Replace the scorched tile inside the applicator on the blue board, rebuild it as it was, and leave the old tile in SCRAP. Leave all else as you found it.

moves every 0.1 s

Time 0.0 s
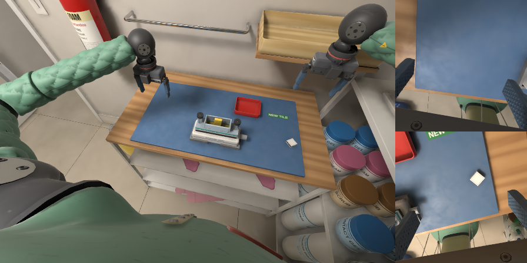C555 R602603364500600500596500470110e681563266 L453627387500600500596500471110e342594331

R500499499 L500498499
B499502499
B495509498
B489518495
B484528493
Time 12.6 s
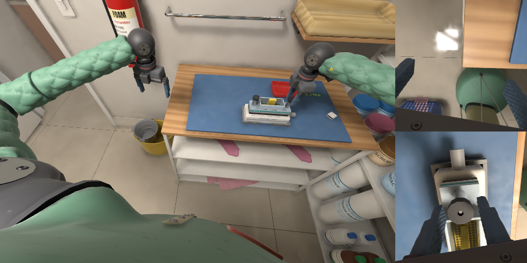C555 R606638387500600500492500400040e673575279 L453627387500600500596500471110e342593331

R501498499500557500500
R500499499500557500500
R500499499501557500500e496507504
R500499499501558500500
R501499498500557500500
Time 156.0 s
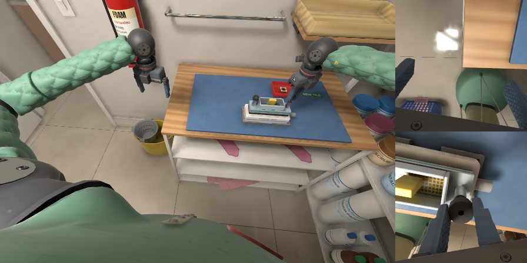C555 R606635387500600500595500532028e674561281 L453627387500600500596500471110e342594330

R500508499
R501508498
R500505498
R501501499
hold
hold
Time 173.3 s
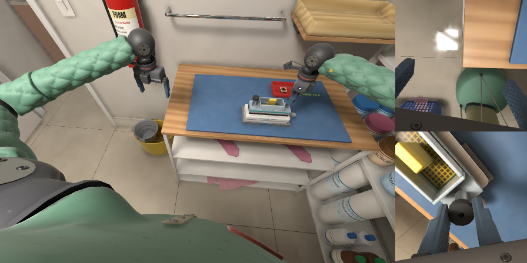C555 R606639387500600501557500582028e673578279 L453627387500600500596500471110e342594331

R501499499499500500512
hold
hold
hold
R501498498500497500500
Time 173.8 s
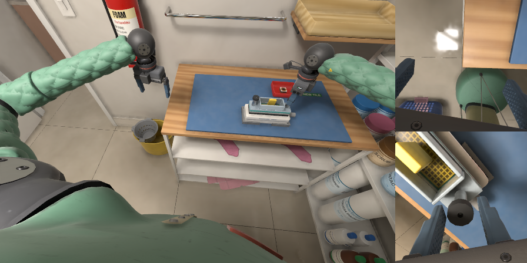C555 R606639387500600500557500582040e672578279 L453627387500600500596500471110e342594331

R501498498500479500500
R500498498500458500500e498494506
R500499499501446500500
R501498499501442500500
R501499499500442500500
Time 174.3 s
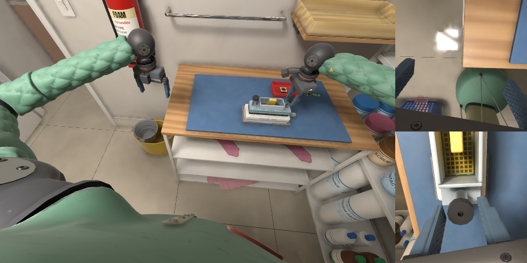C555 R606638387500600500482500598040e673575279 L453627387500600500596500471110e342594331

R500499499500442500500
R500499499500442500500e498494506
R501498498500442500500
R501498499500443501500
R500499498500442501500
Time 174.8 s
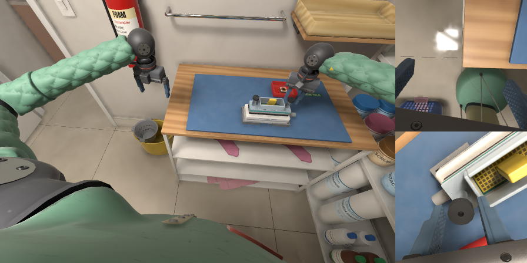C555 R606639387500600499407500536040e673572280 L453627387500600500596500471110e342593331

R500498499501443500500e498495505
R501498499501442500500
R501499499500442500500
R500500498500443500500
R500499499500443500500e497494507
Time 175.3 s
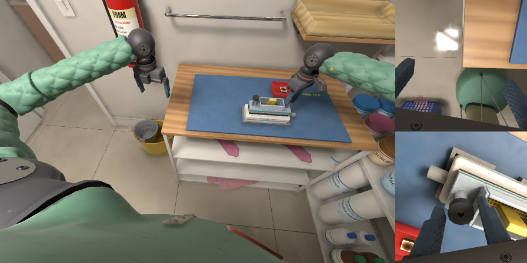C555 R606639387500600500420500440040e674569280 L453627387500600500596500471110e342594330

R501498499500441501500
R501498499500442501500
R500499498500443500500
R500499498501443500500
R501499499501443500500
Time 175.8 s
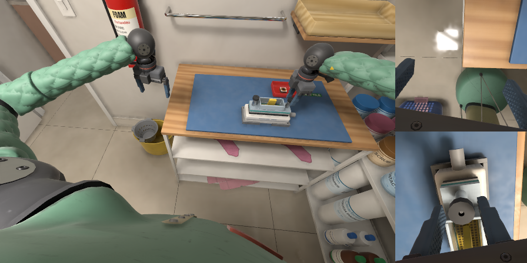C555 R606639387500600500509500400040e674566281 L453627387500600500596500471110e342594330

R501499499500443500500e497497506
R500498499500442500500
R500498499500442500500
R501499498500442500500e497496506
R501499498500450500500
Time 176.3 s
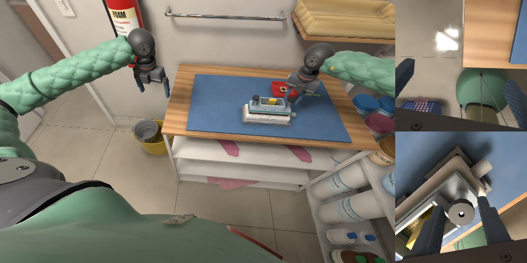C555 R606639387500600500589500454040e674564281 L453627387500600500596500471110e342594330

R501498499500458500500
R500499499500470500500
R500498499500482500481
R500499498500491500500
R501499498
